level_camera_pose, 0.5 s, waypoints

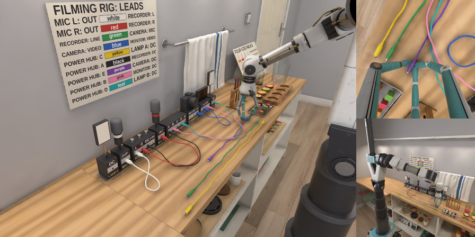R 351 588 1137, 0 100 0, -85 0 52, 8, tips 0 -20 200, 6 2 200, -5 2 200. Base. Camera 600, 0 46 89, 100 0 0
R588647534500600500415500552008t500500500i500500500m500500500 B500500500

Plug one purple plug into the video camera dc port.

R588645534500600500414500551014t500517494i479489490m521489490
